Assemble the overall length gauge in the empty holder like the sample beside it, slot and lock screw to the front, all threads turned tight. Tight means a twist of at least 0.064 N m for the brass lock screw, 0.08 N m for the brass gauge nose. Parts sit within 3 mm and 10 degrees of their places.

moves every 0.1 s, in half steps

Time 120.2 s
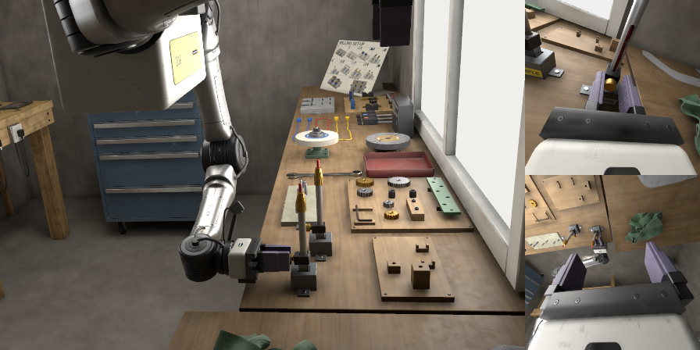C519 R544519442500600500489500401094e514485367 L505623479599500486487478403024e470593561

L498500501399500513500e496498501
L500500500399500513500
L502500499404500513500
L500502500419500510500
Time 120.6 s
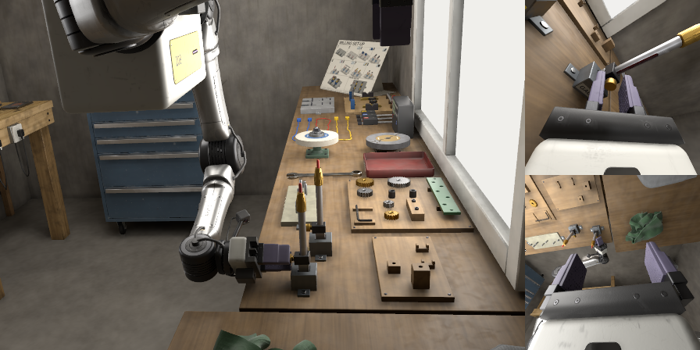C519 R544518442500600500489500401094e514485367 L505623479599500486492419442024e469593561

L500500500440500508485
L500500500464500505500
L500500500490500501500
L500500500534500496500e508500500
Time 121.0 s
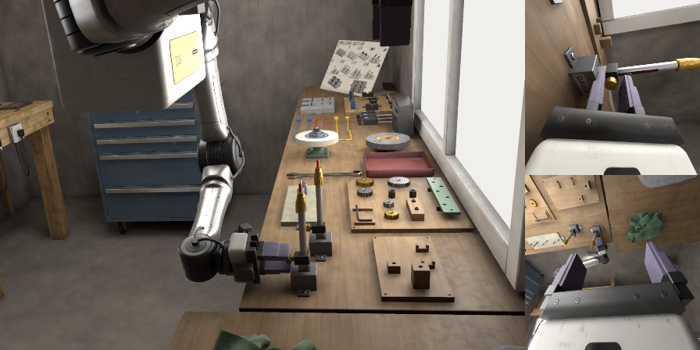C519 R544518442500600500489500401094e514485367 L505623480599500486495406467024e468593561

L500500500574500489500
L500500500596500487500
L500500500603500487500e508498500
L500500500601500487500
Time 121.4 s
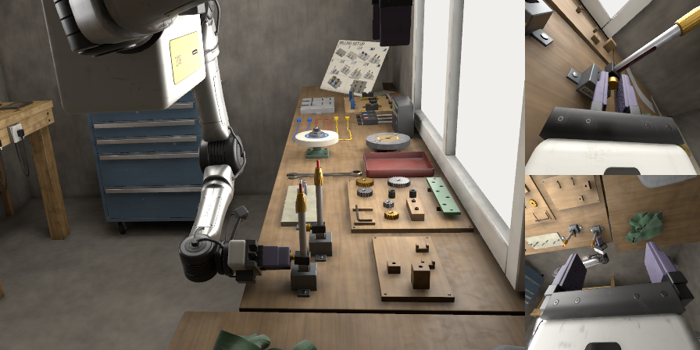C519 R544518442500600500489500401094e514485367 L505623480599500486489442419016e469593561

L502500499601500487500
L500500500601500487500
L500500500601500487500e510500499
L500502500601500487500
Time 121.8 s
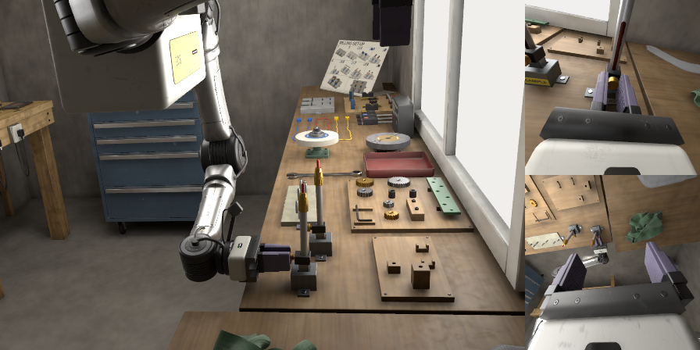C519 R544519442500600500489500401094e514485367 L505623480599500486486511402016e470593561

L500500500600500486500
L500500500601500487500
L500500500601500487500e510498499
L502500499599500488500
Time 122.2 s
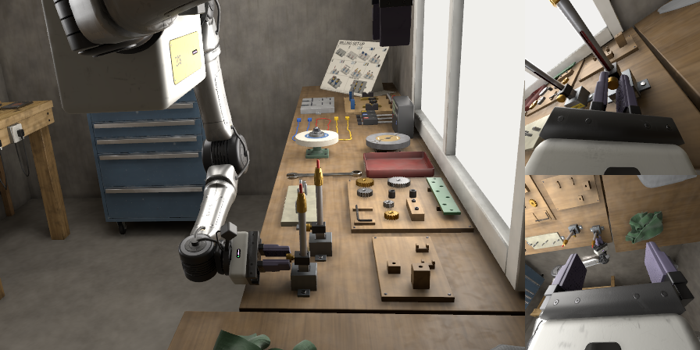C519 R544518442500600500489500401094e514485367 L505623480599500486491574434016e472593561

L502500499596500487500
L500500500581500490500
L500500500560500492510
L500500500537500497508e508498500
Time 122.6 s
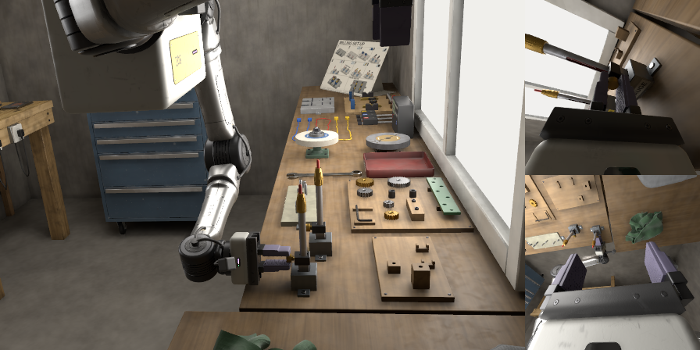C519 R544518442500600500489500401094e514485367 L505623479599500486498599485016e473592560

L500500500518500498500
hold
hold
hold
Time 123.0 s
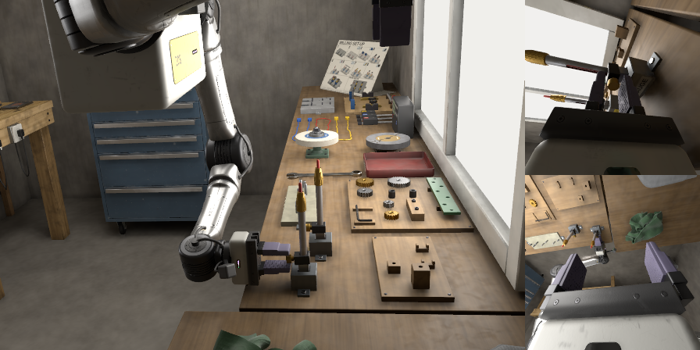C519 R544519442500600500489500401094e514485367 L505623480599500486499600493024e474592560

hold
hold
hold
L500500500460500506500
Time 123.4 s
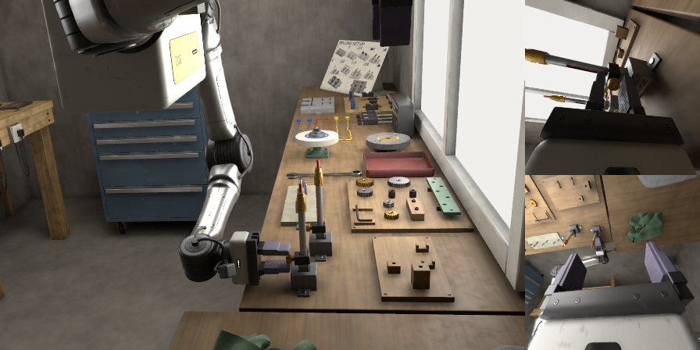C519 R544518442500600500489500401094e514485367 L505623479599500486499600493024e474592560

L500500500419500510500
L500500500401500512500
L501502502399500513500e496502501
L500502500399500513500
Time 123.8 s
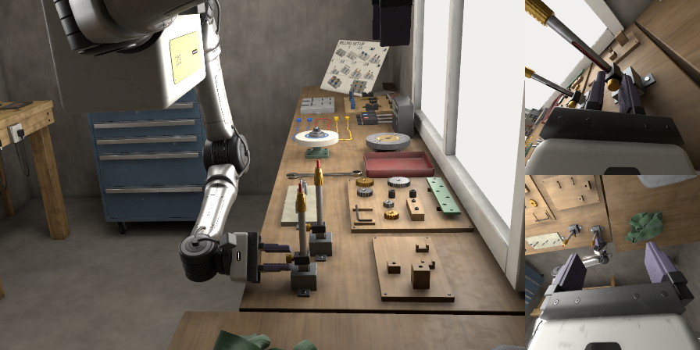C519 R544519442500600500489500401094e514485367 L505623480599500486491576436024e472592561

L500500500399500513500
L499500498400500514500
L500500500400500514500e499500503
L501500502399500513500
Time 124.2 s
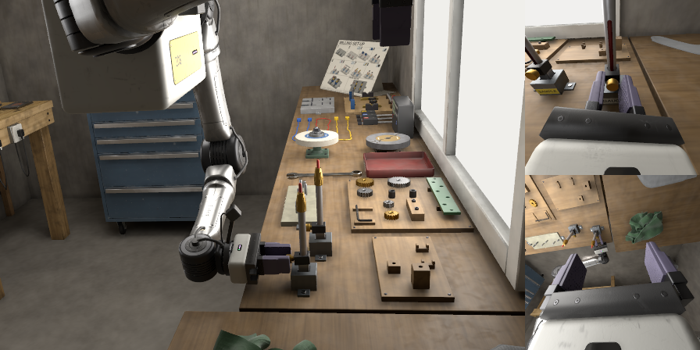C519 R544518442500600500489500401094e514485367 L505623479599500486486514402024e470593561

L500498500399500513500
L500500500399500513500
L500500500399500513500e497500499
L500500500399500513500
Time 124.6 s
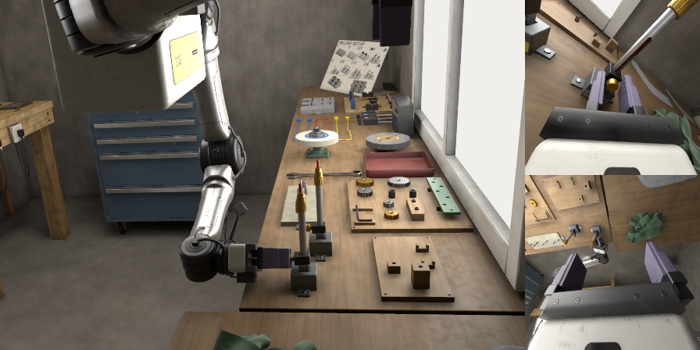C519 R544518442500600500489500401094e514485367 L505623480599500486488444418024e469593561

L500500500404500513500
L499500498420500512500
L500500500442500508485
L500500500466500504500
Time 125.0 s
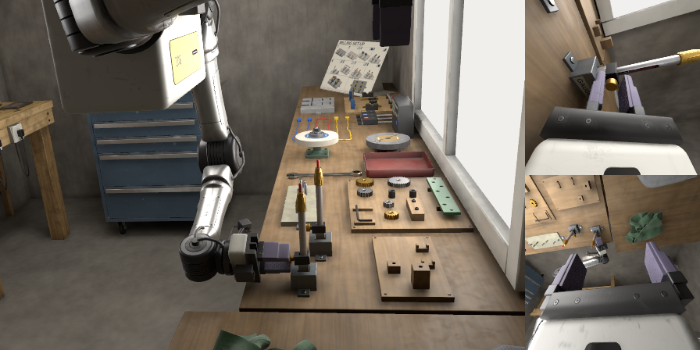C519 R544518442500600500489500401094e514485367 L505623479599500486495408462024e468593561

L500500500490500501500
L500500500532500496500e510498499
L500500500574500489500
L500500500596500487500
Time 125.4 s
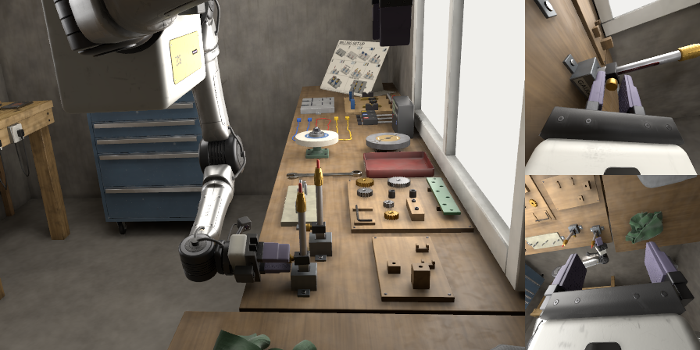C519 R544518442500600500489500401094e514485367 L505623480599500486492417445024e469593561

L500500500601500487500
L500500500601500487500e508500500
L500500500600500486500
L500500500600500486500
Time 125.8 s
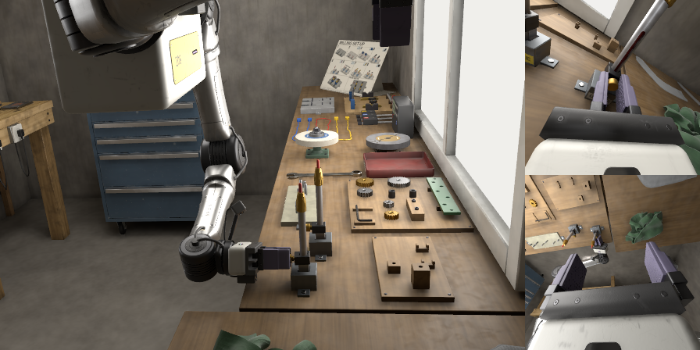C519 R544519442500600500489500401094e514485367 L505623479599500486487475404016e470593561

L500500500601500487500e508498500
L500500500601500487500
L500500500601500487500
L500500500599500488500
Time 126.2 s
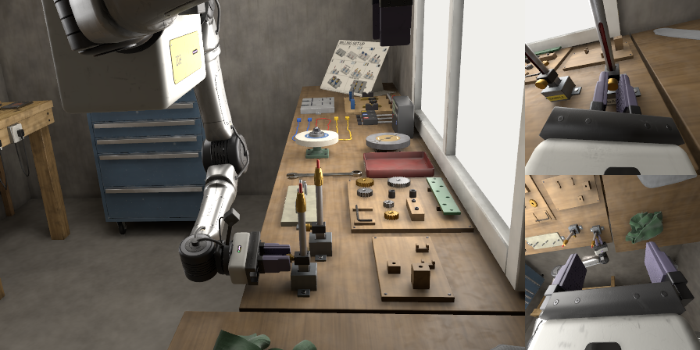C519 R544518442500600500489500401094e514485367 L505623480599500486488546412016e471593561

L500500500601500487500e512500498
L500500500601500487500
L502500499598500486500
L500500500581500490500
